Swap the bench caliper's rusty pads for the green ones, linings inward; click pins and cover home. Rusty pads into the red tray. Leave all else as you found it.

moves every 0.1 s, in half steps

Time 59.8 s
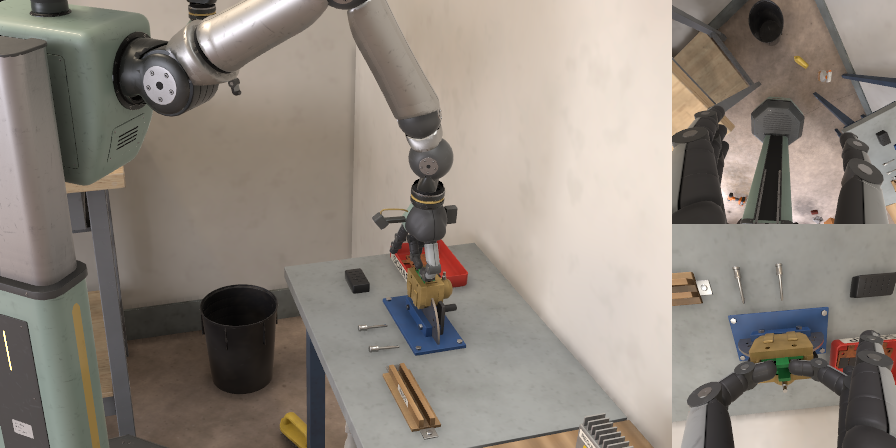C526 R544688594499600504471496596012t500483629i523588640m500513631r477578645e505551575 L428639713500600501593500462126t500576645i523426647m500426647r477426647e354544704

R485462495t500495500m500505500r500502499
R472466493t500496500i500507495m500506500r500512494
R459490492t500498500i500509493r500517491
R446522488i500507495r500516490
R432554483r500511492
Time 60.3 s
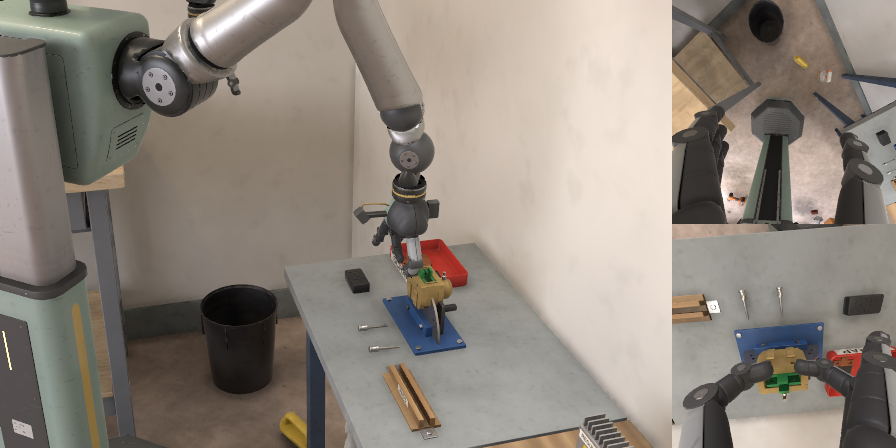C526 R534686592499600504471496596021t500480628i523595636m500518630r477595635e501546573 L428638713500600501593500462126t500576645i523426647m500426647r477426647e354544704

R420572481i500504497r500507494
R428568484i500504496r500508493
R442554488i500504496e525538499
R460536491i500504497r500504496
R472524493i500503497
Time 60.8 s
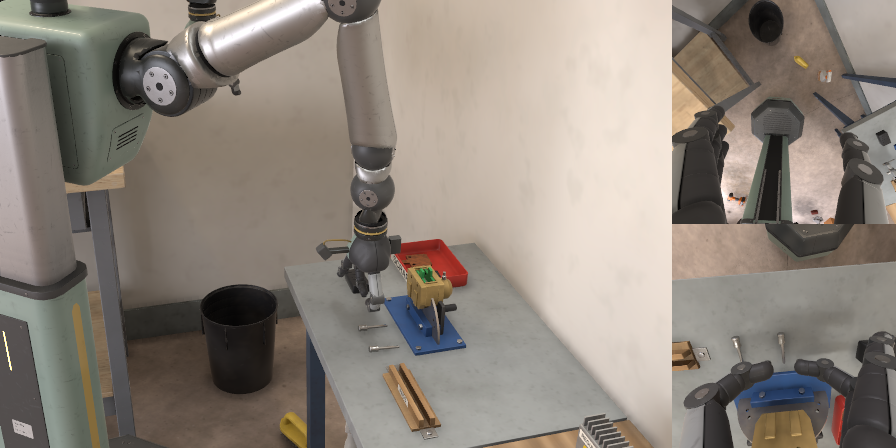C526 R519701588499600503471496596021t500480628i523596635m500518630r477601631e507555571 L428638713500600501593500462126t500576645i523426647m500426647r477426647e354544704

R483514496r500503497
R489508498i500504497
R493504498
Ri500503497
Ri500504496
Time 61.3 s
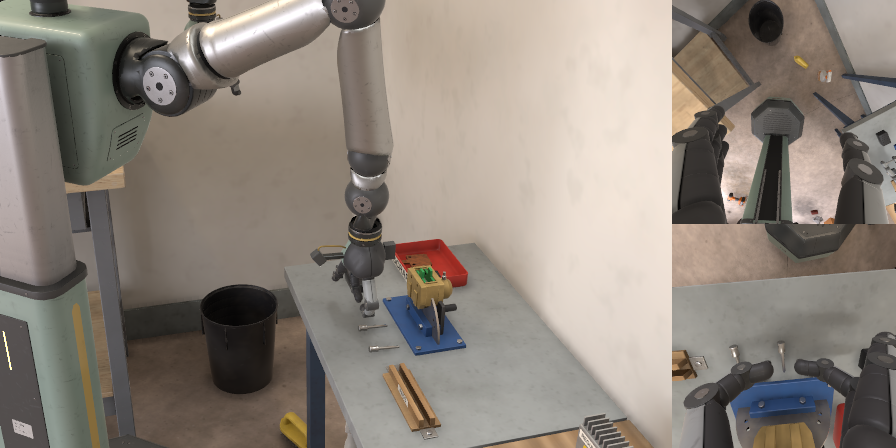C526 R517704588499600504471496596021t500480628i523598633m500518630r477601631e508558571 L428639713500600501593500462126t500576645i523426647m500426647r477426647e354544704

R497498499
Ri500502498
hold
R497500499i500506495r500502498
R497508499i500505496r500503497
R497520497500498500500
R499534496i500504497
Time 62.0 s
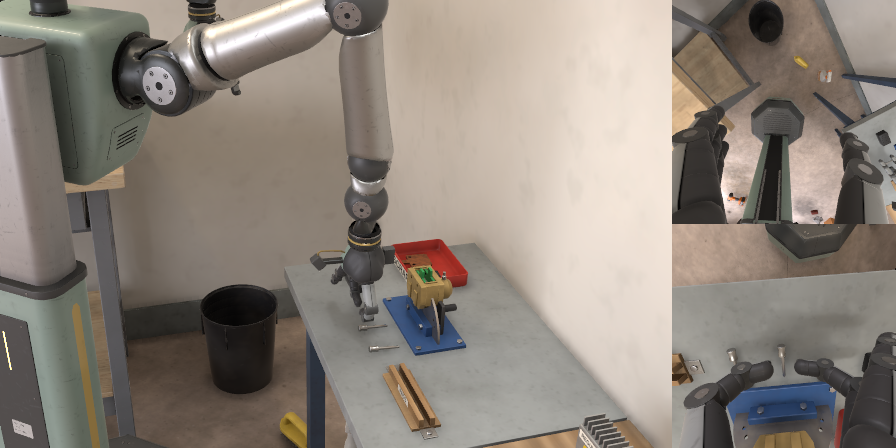C526 R517706588499600504471496596021t500480628i523600632m500518630r477600631e509560571 L428639713500600501593500462126t500576645i523426647m500426647r477426647e354544704

R499544496499498498500
R497540497
R497532499
R497520499
R497512499
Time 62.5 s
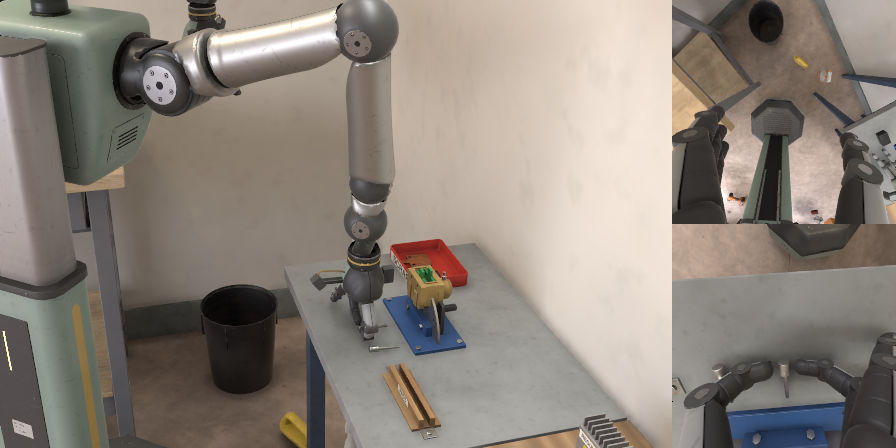C526 R517716587499600503470497595021t500480628i523601631m500518630r477600631e513570570 L428639713500600501593500462126t500576645i523426647m500426647r477426647e354544704

hold
hold
Rt500500501
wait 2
R498502501
R497504499
R497498499
Rt500500501
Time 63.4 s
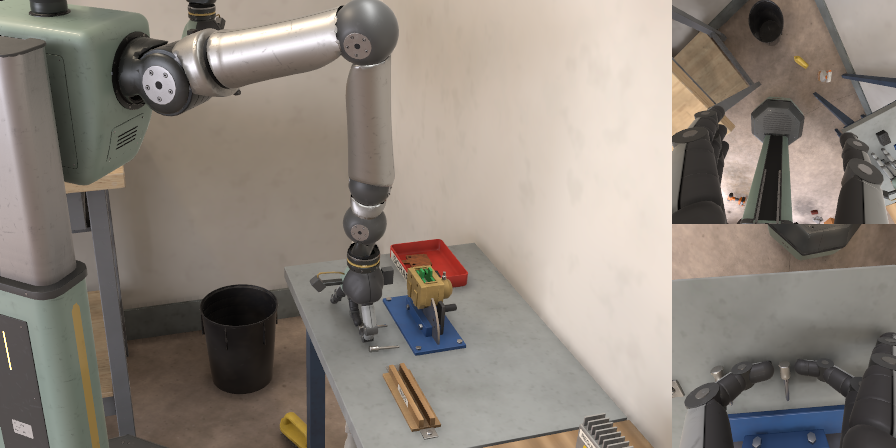C526 R517717587499600503470497595021t500480629i523601631m500518630r477600631e513570569 L428638713500600501593500462126t500576645i523426647m500426647r477426647e354544704

R498498501
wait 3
Rt500501500m500499500r500502498
Rt500505500m500495500
hold
Rt500504500m500495500
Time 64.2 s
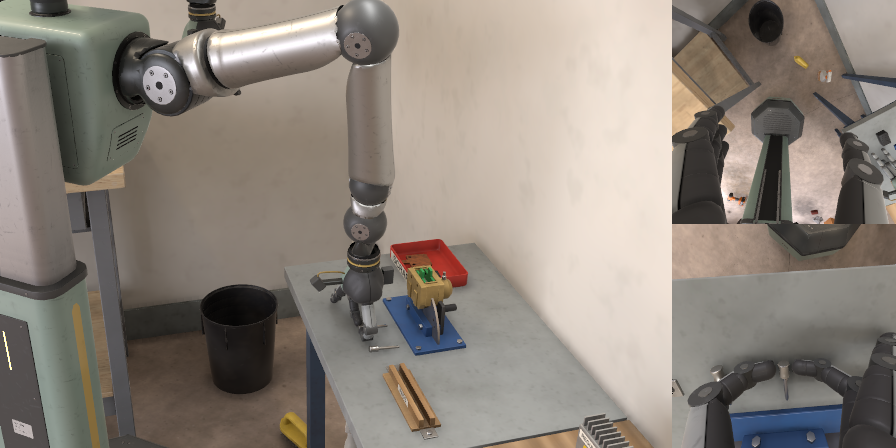C526 R517717588499600503470497595014t500483629i523601631m500515630r477600632e513570569 L428639713500600501593500462126t500576645i523426647m500426647r477426647e354544704

Rt500503500m500495500
R497498499500498500500t500503500m500495500
Rt500503500m500495500
R497500499500500500500t500501499m500497498
Rt500505496i500499501m500490493r500500499
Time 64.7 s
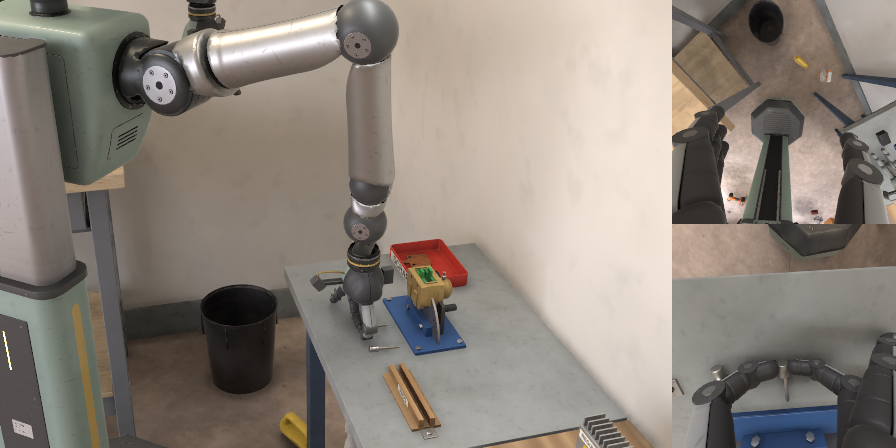C526 R517717587499600503469497595008t500486629i523601631m500511631r477600632e513570569 L428638713500600501593500462126t500576645i523426647m500426647r477426647e354544704

Rt500509493i500496503m500484488r500497502
R500498500t500511493i500493505m500483488r500495504
R499488498t500511493i500493505m500483490r500495504
R499476498i500493505r500496503
R501456502i500493504r500497502
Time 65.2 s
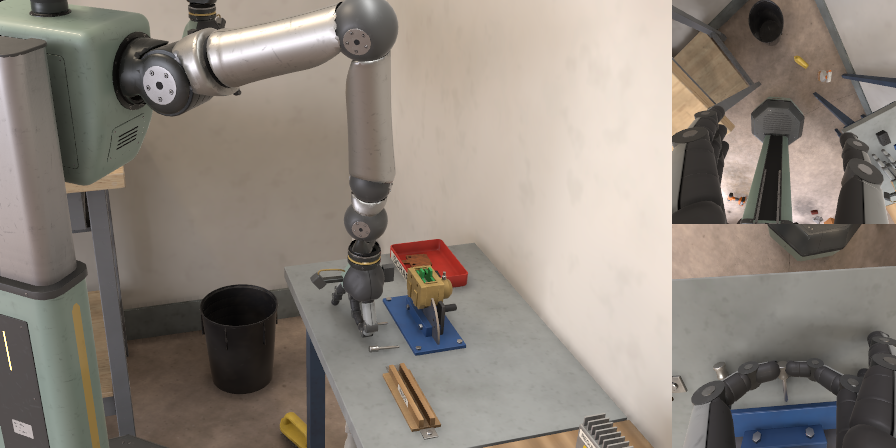C526 R517715587499600503469497595005t500487628i523593637m500509629r477592638e513568570 L428639713500600501593500462126t500576645i523426647m500426647r477426647e354544704

R505434507503500501500i500493504
R514420514505502502500i500493504r500498501
R522420518505504502500i500493504r500497502
R523436517505502502500i500493504r500497502
R519460512i500494503r500497502
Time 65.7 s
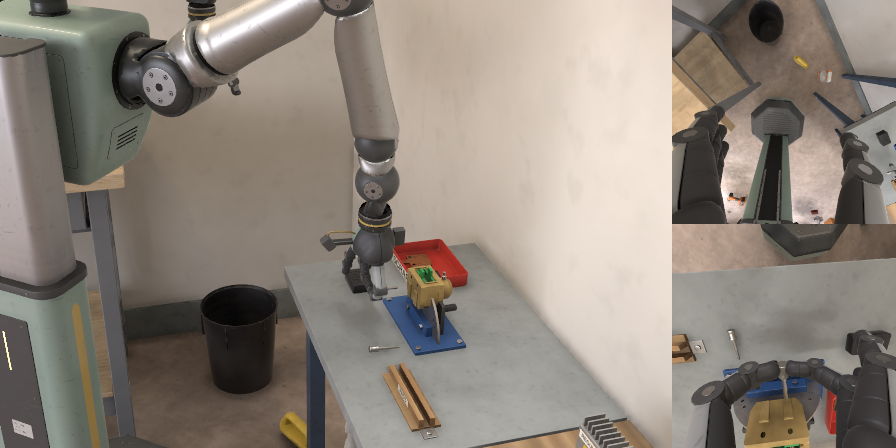C526 R521696591498600507471493595005t500487628i523582643m500509629r477588641e504552571 L428638713500600501593500462126t500576645i523426647m500426647r477426647e354544704

R515480507
R512492504502500499500
R508496504
R503498501
hold
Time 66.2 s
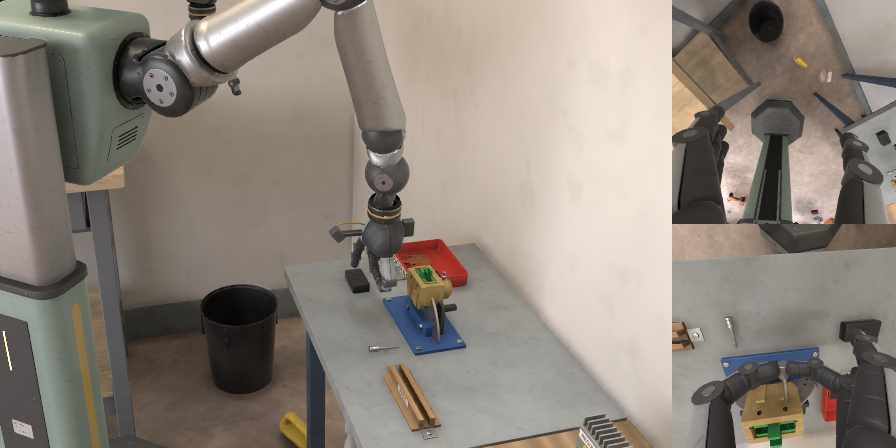C526 R525694593498600508471492595005t500487628i523578645m500509629r477586642e503551571 L428639713500600501593500462126t500576645i523426647m500426647r477426647e354544704

hold
hold
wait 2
R501496497502500495500
R503494497503500490500
R506496500503500490500
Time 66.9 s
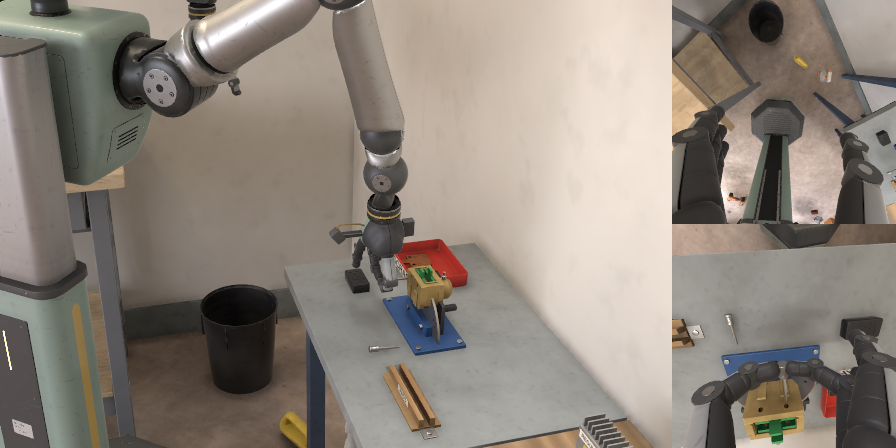C526 R525694593501600509470492595005t500487628i523578645m500509629r477586642e503550570 L428639713500600501593500462126t500576645i523426647m500426647r477426647e354544704

R509498501
R511498502
R510498503
hold
hold
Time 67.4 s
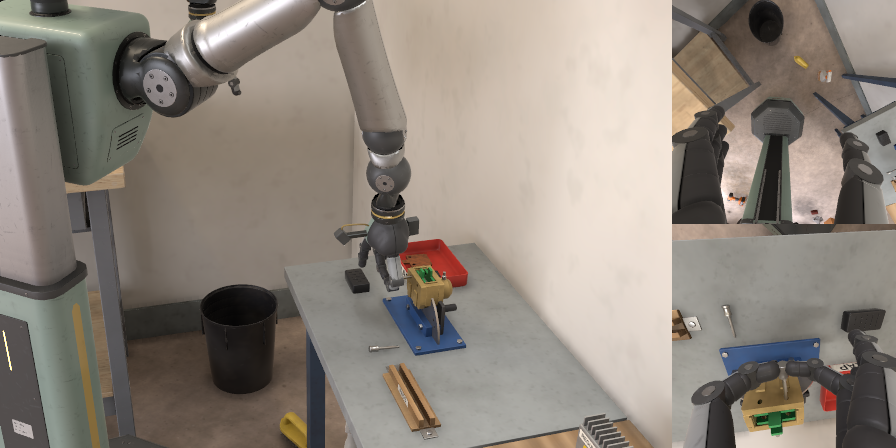C526 R528694593503599510470492595005t500487628i523578645m500509629r477586642e503551570 L428639713500600501593500462126t500576645i523426647m500426647r477426647e354544704

hold
R507498502499500498500t500517488i500501499m500475482r500501499
R517498504t500521484i500501500m500470474
R524498506i500501500m500469473r500500499
R526498507t500522484i500499500m500468472r500498501
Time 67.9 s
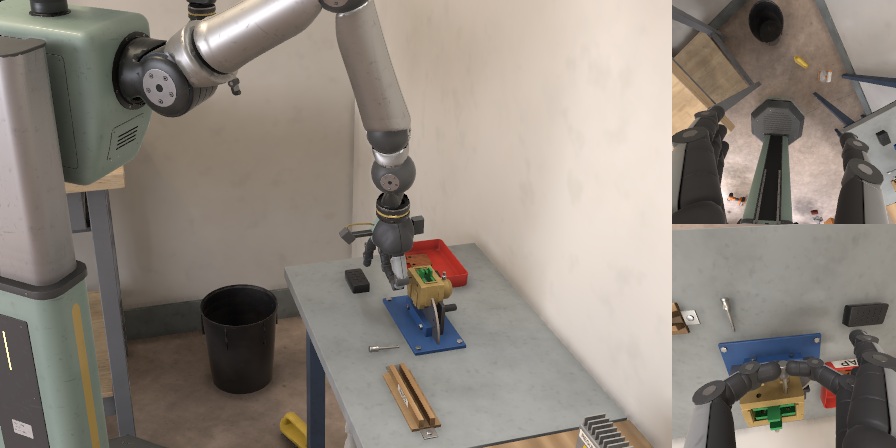C526 R531694594504600509470492595004t500488627i523579644m500509630r477586641e504551570 L428638713500600501593500462126t500576645i523426647m500426647r477426647e354544704

R531496508m500467471r500496502
R529496508i500499500m500467470r500495503
R536496510
R536498510
R524498508
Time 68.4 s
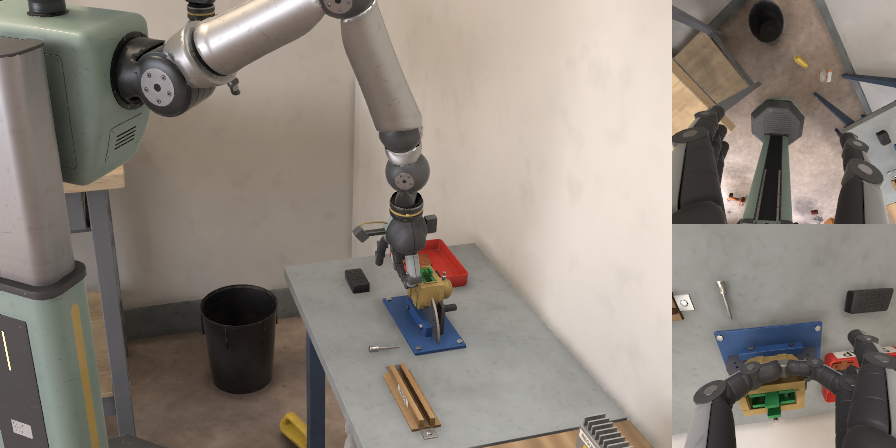C526 R536694596503600509470492595003t500489628i523578645m500509630r477581644e506554571 L428638713500600501593500462126t500576645i523426647m500426647r477426647e355544704

hold
hold
R507498502t500512493m500480487
R503498501t500500499m500499500
R500498500t500499500
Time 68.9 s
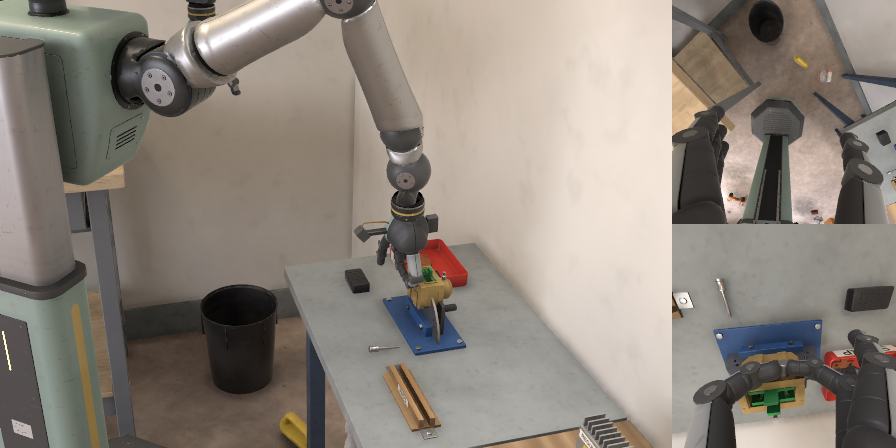C526 R537693596503600509470492595004t500488628i523578645m500509631r477580645e505553571 L428638713500600501593500462126t500576645i523426647m500426647r477426647e355544704

Rm500501500
Rt500499500
R495498498t500499500
R483498496t500495500i500502499m500504499r500502499
R472500489t500491500i500512494m500508499r500512493
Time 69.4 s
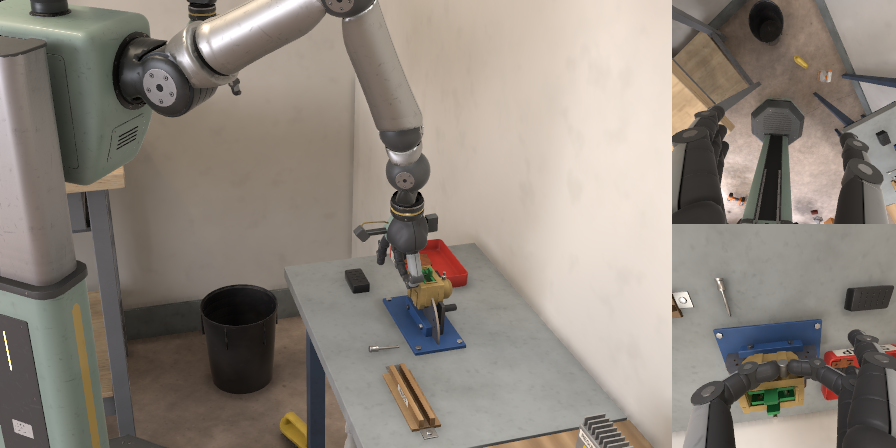C526 R536693596504599509470492595009t500486628i523578645m500512631r477581644e505553571 L428639713500600501593500462126t500576645i523426647m500426647r477426647e354544704

R462508474498500501500t500491501i500517491r500513492
R455516455499500503500t500496501i500514492m500504500r500512492e500502500
R458528433497502503500t500500501i500511492r500510493
R462536420495500504500t500502500i500507494m500499500r500509492
R469534428495500504500t500502500i500507494r500507494
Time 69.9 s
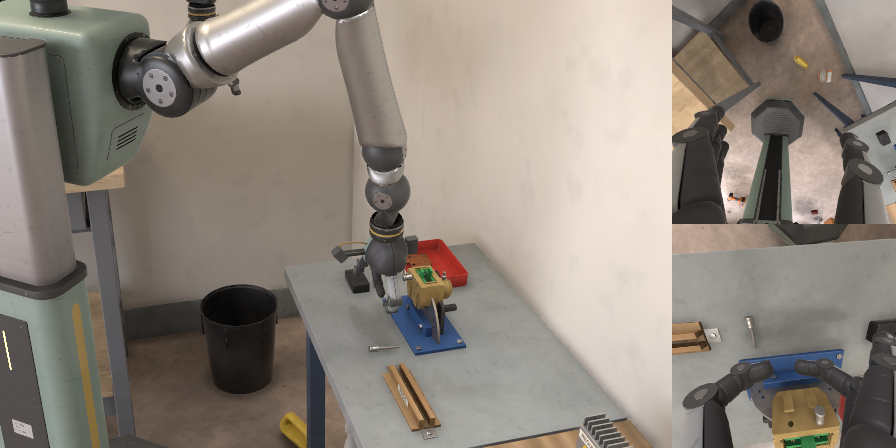C526 R526700582501600507471494595021t500480629i523598633m500518630r477598633e505554569 L428638713500600501593500462126t500576645i523426647m500426647r477426647e354544704

R475526445495500504500
R482516464
R486510475496500501500
R492504484
R496502489
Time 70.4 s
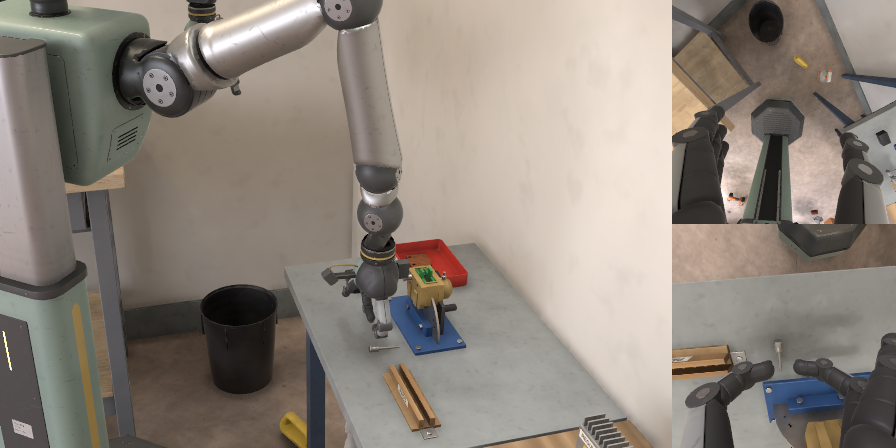C526 R522704573499600504471496596019t500481629i523602630m500517630r477602629e507558568 L428639713500600501593500462126t500576645i523426647m500426647r477426647e354544704

R497500493
R496500495
hold
hold
hold
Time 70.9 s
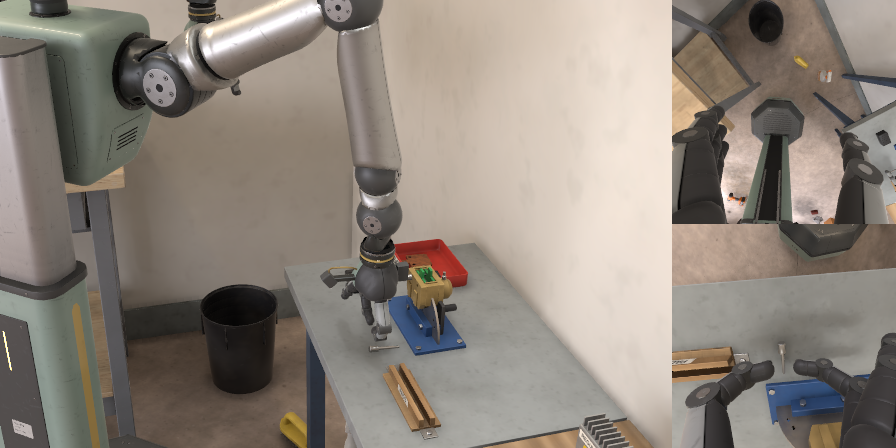C526 R522705571499600503471496596019t500481629i523602629m500517630r477602629e507558568 L428639713500600501593500462126t500576645i523426647m500426647r477426647e354544704

R497516497m500501500
R496534495
R496546495
R499546496
R497534499t500499500
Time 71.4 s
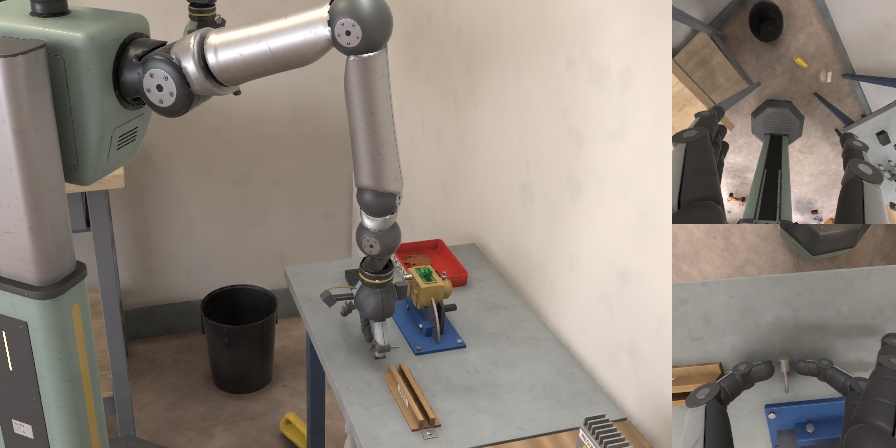C526 R522714571499600504471496596020t500481629i523602629m500518630r477602629e511567567 L428639713500600501593500462126t500576645i523426647m500426647r477426647e354544704

R497518499
R496508500500500500500
hold
hold
Rt500500501
Rt500501501m500499500
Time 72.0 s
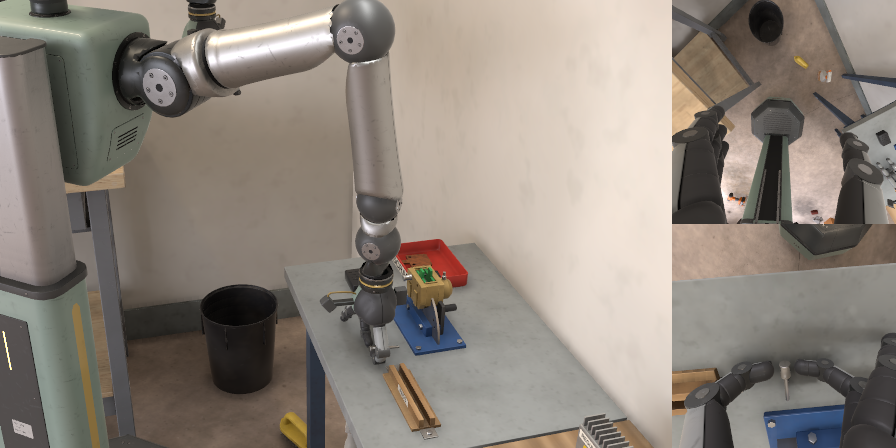C526 R522717571499600503471497596020t500481628i523602629m500518630r477602629e512569566 L428639713500600501593500462126t500576645i523426647m500426647r477426647e354544704

Rt500504501m500495500
Rt500504501
Rm500495500
Rt500503500m500495500
Rt500503500m500495500
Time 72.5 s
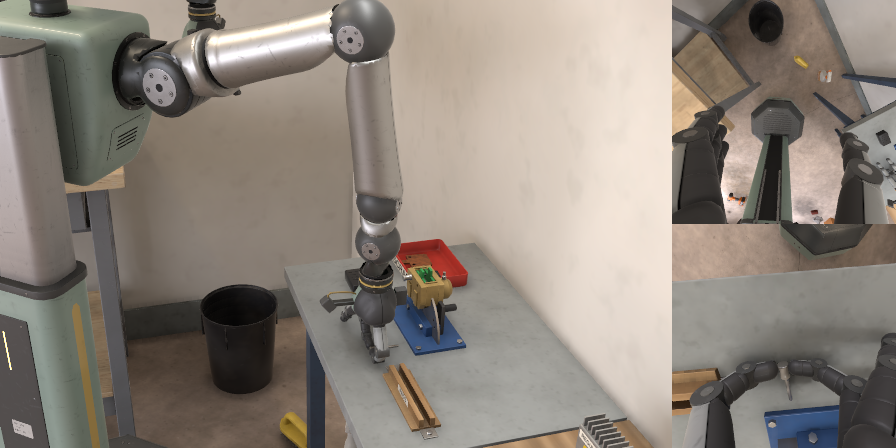C526 R522717570499600503471497596010t500485628i523602629m500512630r477602629e512569566 L428639713500600501593500462126t500576645i523426647m500426647r477426647e354544704

Rm500495500
Rt500500499m500497498
Rt500505497i500496503m500490493r500496504
Rt500509494i500494505m500484488r500494505
R497498499t500510494i500494505m500483489r500494505
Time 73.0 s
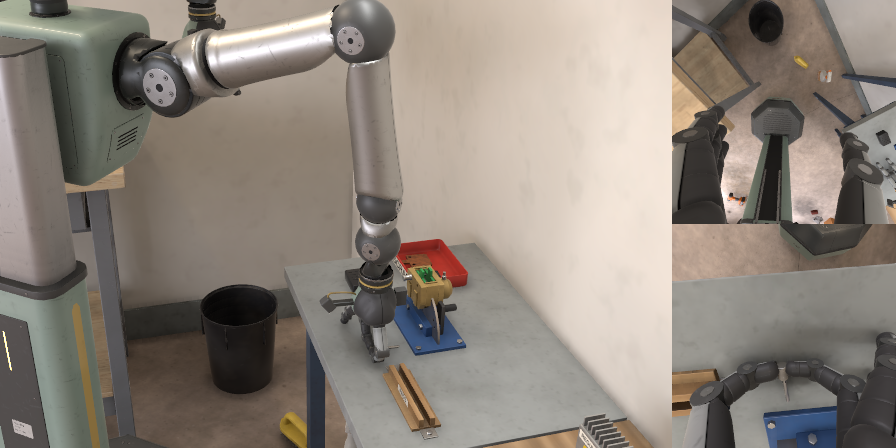C526 R522717571499600503471496596006t500486627i523599632m500509629r477599632e512570566 L428639713500600501593500462126t500576645i523426647m500426647r477426647e354544704

R497490499t500511494i500494505r500494505
R497478499i500494505m500484491r500494505
R499466503i500493505r500493505
R500458504502500499500t500511494i500493504
R501458508510500503500
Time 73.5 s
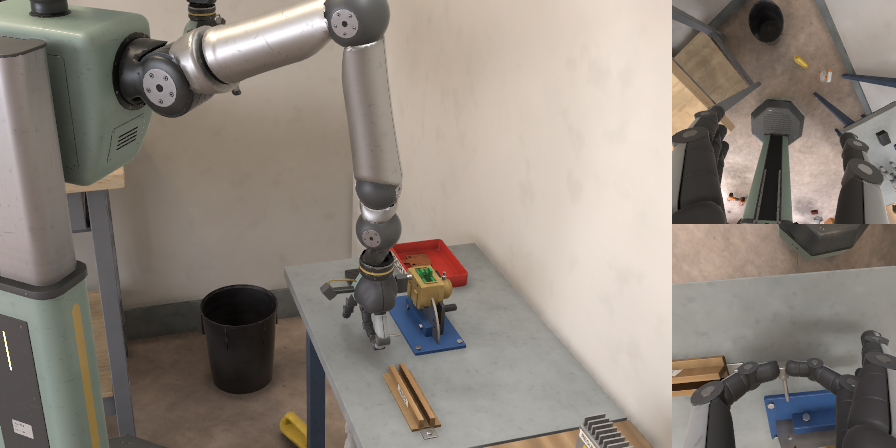C526 R522710572499600505471495596005t500487628i523588640m500509629r477589640e510564567 L428638713500600501593500462126t500576645i523426647m500426647r477426647e354544704

R501462515520500508500i500495503r500496502
R505452530536500510500i500493504m500483489r500496502
R507440542550500513500r500496502
R509440541550500513500i500496502r500495503
R506452534540500511500
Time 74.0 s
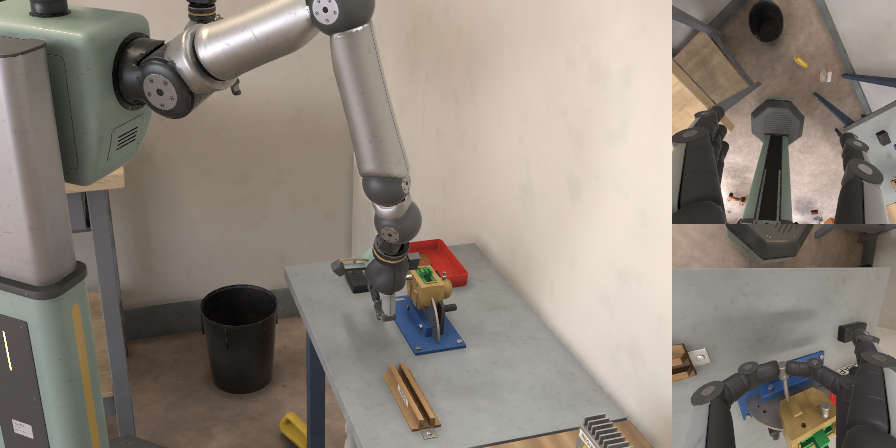C526 R523696581488591540474459587005t500487628i523581644m500509629r477583643e504558562 L428638713500600501593500462126t500576645i523426647m500426647r477426647e354544704

R508470522526500507500
R509484514514500503500i500498501
R508492510
R507494506
R505496502
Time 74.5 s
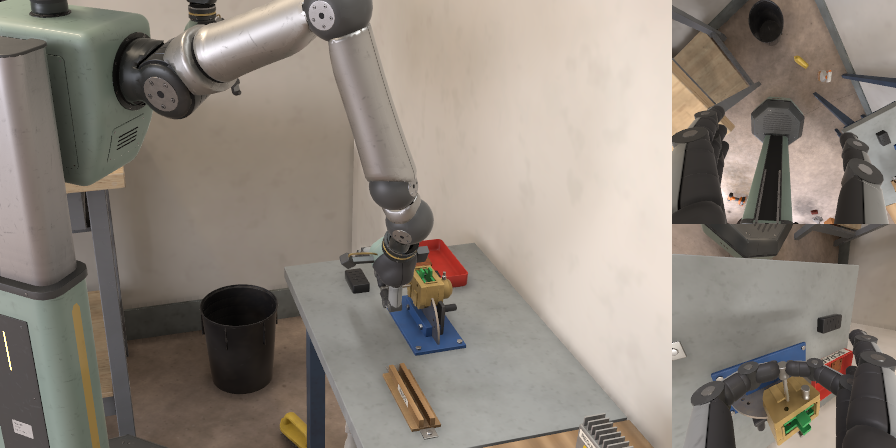C526 R526693585486587548475450583005t500487628i523579645m500509629r477581644e503559559 L428639713500600501593500462126t500576645i523426647m500426647r477426647e354544704

hold
hold
hold
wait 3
R502500499500504496500
R504500500502508493500
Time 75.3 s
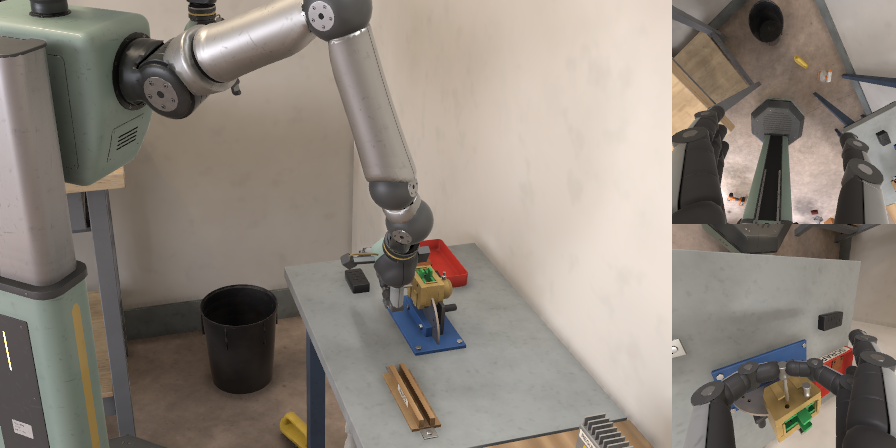C526 R527693585488587548475451583005t500487628i523579645m500509629r477581644e503559558 L428639713500600501593500462126t500576645i523426647m500426647r477426647e354544704

R507500502502508493500
R510500503
R510500505501502497500
R510498505
hold
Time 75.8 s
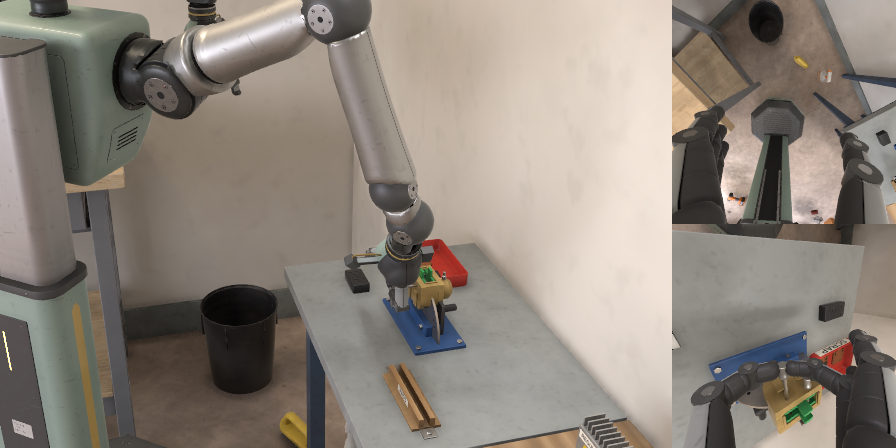C526 R530694586493587549477450584005t500487628i523579645m500509629r477581644e503560557 L428639713500600501593500462126t500576645i523426647m500426647r477426647e354544704

R502498499
R499498498
hold
Rt500513492m500480487r500501499
R507498502t500520486i500500499m500471476
R517498504t500521484m500469473
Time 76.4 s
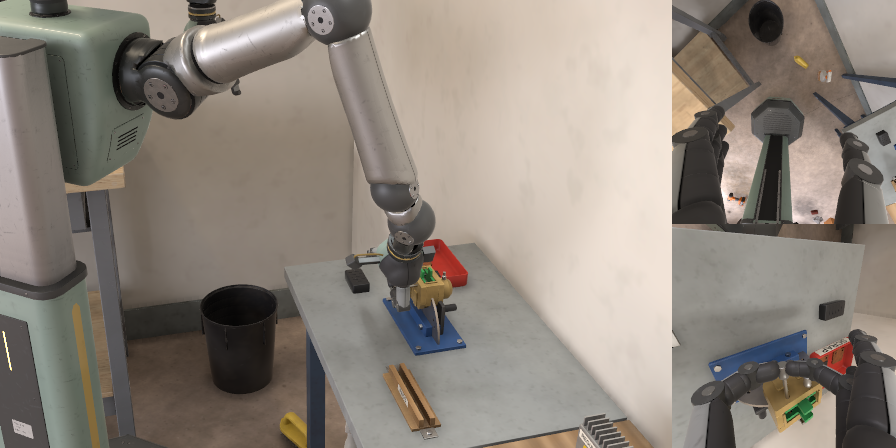C526 R531694586493587549477450584004t500487627i523579645m500508629r477582644e503560557 L428638713500600501593500462126t500576645i523426647m500426647r477426647e354544704

R522498507t500522484i500499500m500468472r500498501
R524498506m500467471r500497501
R531496508
R531496508
R536496510m500467469r500499501
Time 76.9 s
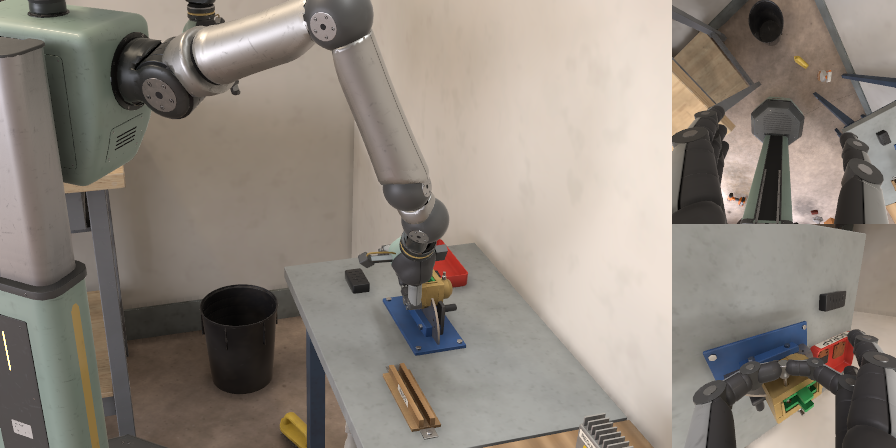C526 R536693588492587549477450584003t500488628i523578645m500509631r477579645e504562558 L428638713500600501593500462126t500576645i523426647m500426647r477426647e354544704

R531498510
R524498506
hold
hold
hold
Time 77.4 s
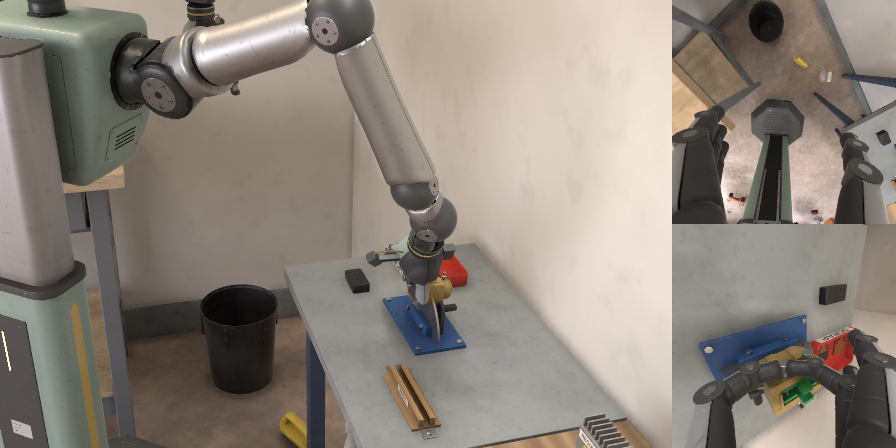C526 R539693589492587549477450584003t500489628i523578645m500509631r477578645e505563558 L428638713500600501593500462126t500576645i523426647m500426647r477426647e355544704

R509498501t500516488m500472478
R504498500t500506496m500489494
R502498499t500499500m500499500
R500498500m500500501
Rt500499500m500500499
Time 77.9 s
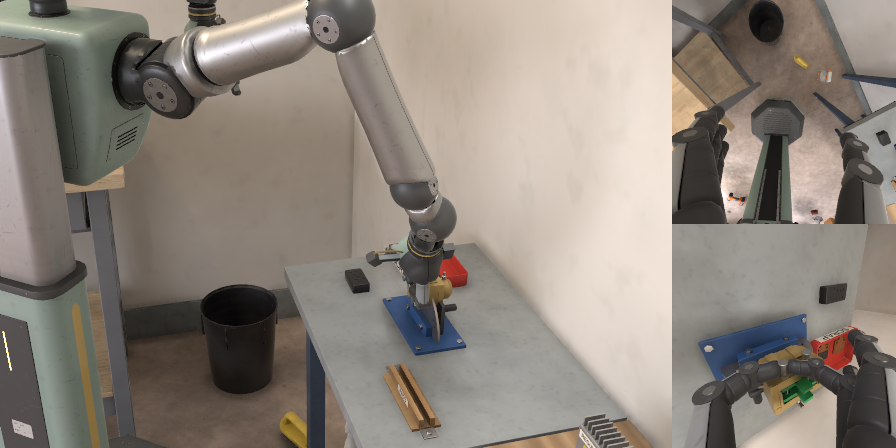C526 R539693589493587549477451584006t500487628i523578645m500510631r477578645e504563558 L428639713500600501593500462126t500576645i523426647m500426647r477426647e355544704

R496500500t500499500m500500499
R484500497t500497500m500502499
R471498496498500501500t500492501i500508496m500507500r500508496
R459500511493500498500t500490501i500514492m500509499r500514492
R456502536486498497500t500494501i500514492m500506500r500514492
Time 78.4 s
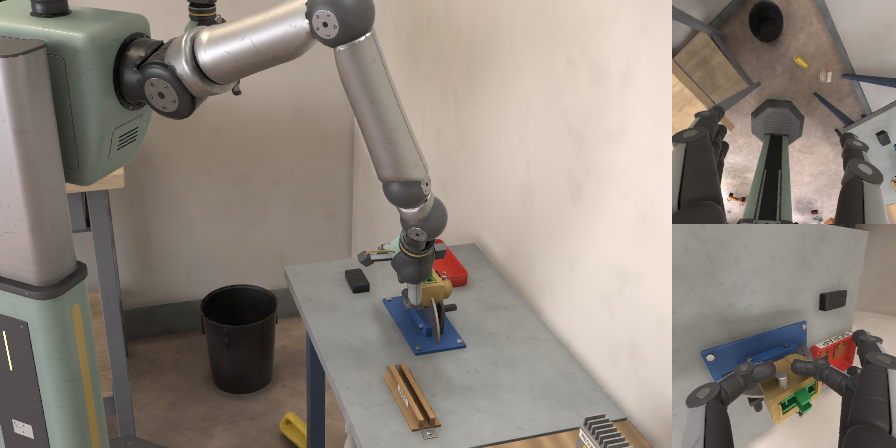C526 R535694590493588547476453585018t500481628i523584642m500516631r477585642e504560558 L428638713500600501593500462126t500576645i523426647m500426647r477426647e354544704

R451506569475498496500t500499501i500513492m500502500r500512492
R450508595469498497500i500510493r500509493
R451510602466498496500i500509493m500499500r500508493e522494554
R452512601466498494500r500507494
R456510593466498496500i500504497
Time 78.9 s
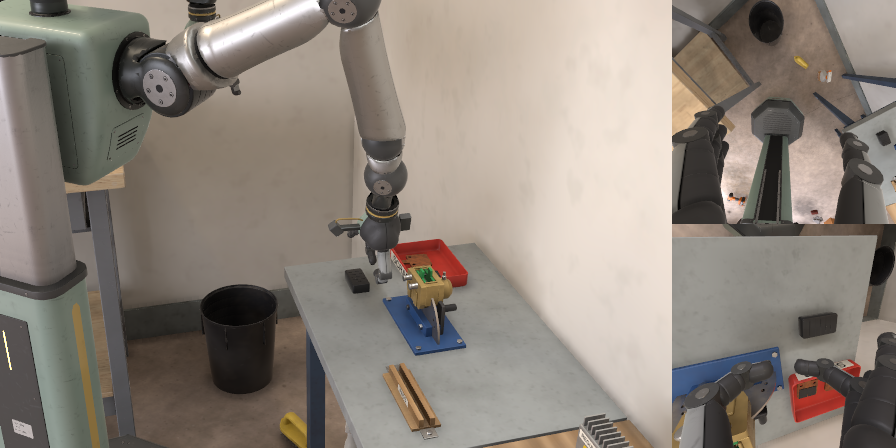C526 R523697610496597524474475593021t500480629i523600631m500518631r477597634e508557570 L428639713500600501593500462126t500576645i523426647m500426647r477426647e354544704

R461508585468498495500r500504496e543560535
R468504569474498495500r500502498e542584516
R477502551482498496500r500502498
R488500530489498498500
R493498511r500504496
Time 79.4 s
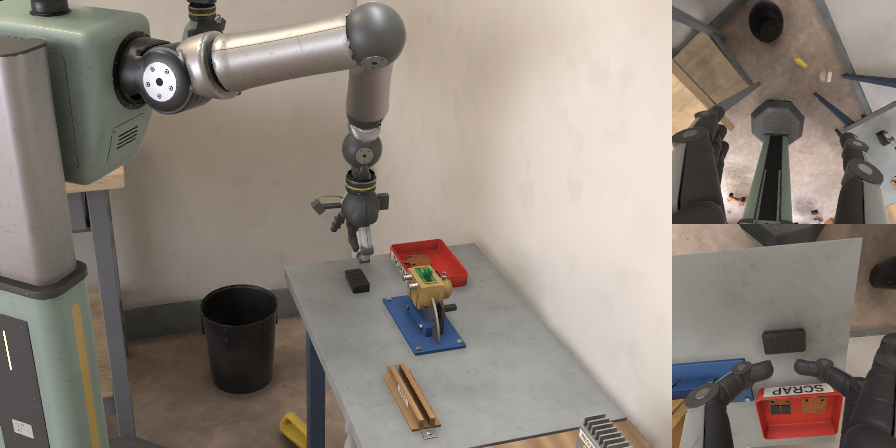C526 R515699629500600500472500596021t500480629i523603629m500518630r477600632e517575576 L428639713500600501593500462126t500576645i523426647m500426647r477426647e354544704

hold
hold
R497498499
Rt500499501m500501501
Rt500490509m500510509
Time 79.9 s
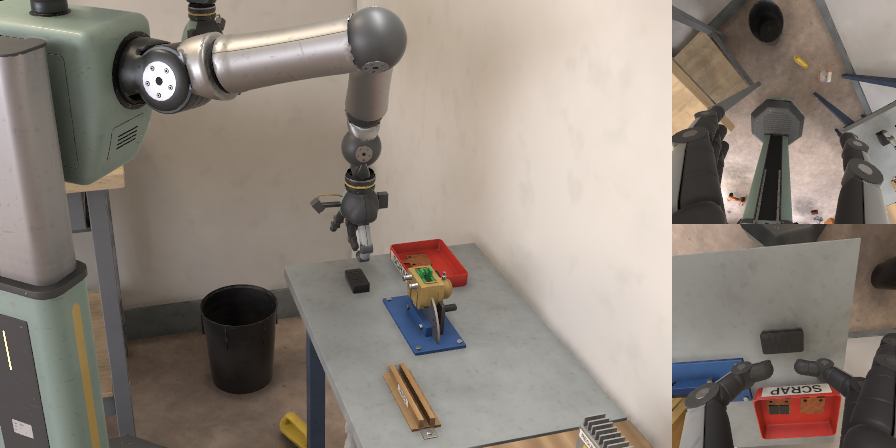C526 R515699630500600500471500596022t500479630i523603629m500519631r477600632e517575576 L428638713500600501593500462126t500576645i523426647m500426647r477426647e354544704

R497498499t500473517m500530517
Rt500458516m500545515r500503498
Rt500455507m500540507
Rm500528499
Rt500482497
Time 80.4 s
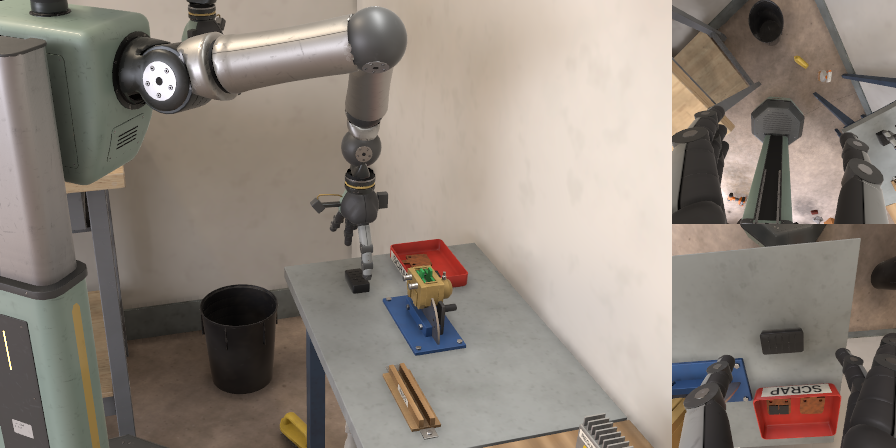C526 R515699630500600500471500596124t500429646i523603629m500571648r477602630e517575576 L428639713500600501593500462126t500576645i523426647m500426647r477426647e354544704

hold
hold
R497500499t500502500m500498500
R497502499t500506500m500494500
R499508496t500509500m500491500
